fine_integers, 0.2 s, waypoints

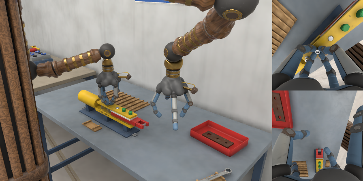R 488 -316 201, 0 0 -100, -71 70 0, 79, tips 0 -50 179, 144 0 160, 0 49 179, -144 0 160. L 471 93 135, 1 1 -100, -1 -100 -1, 13, tips 0 17 179, 18 -1 179, 0 -16 179, -17 1 179. Base. Camera -339 -927 735, 65 65 -38, 71 -71 0
48828,-31568,20109,-12062,28954,35,7939,0,-4966,17879,14374,24,15965,-4,4933,17860,-14366,33,15971,47136,9284,13498,-31352,114,-81,1322,0,1667,17873,1794,-121,17887,-45,-1615,17894,-1721,97,17881,0,0,0

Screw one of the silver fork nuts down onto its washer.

48810,-31579,20115,-12063,28959,23,7968,0,-4961,17884,14695,24,15649,-4,5019,17906,-14627,33,15721,47197,9300,13546,-30558,7374,27,0,0,436,17177,17,-6,16803,-43,163,16812,49,6,16800,10,-4,-2
